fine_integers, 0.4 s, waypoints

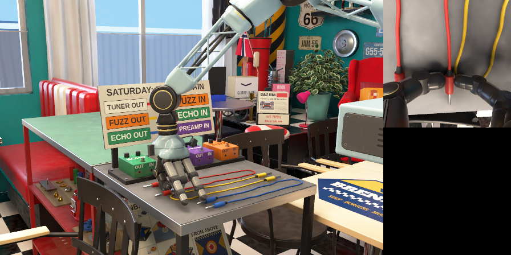R 750 142 4, -9 0 -100, -99 8 9, 11, tips 0 -14 157, 30 123 158, 0 20 159, -30 123 158. Camera -167 787 436, 77 -61 -21, -62 -79 1
75028,14177,410,20922,-22564,-930,1145,0,-1438,15728,3034,12347,15817,0,2037,15855,-3034,12347,15817

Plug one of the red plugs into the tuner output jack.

74936,14243,153,20964,-22617,-907,875,0,-1190,15742,3034,12437,15702,0,1897,15929,-3034,12437,15702
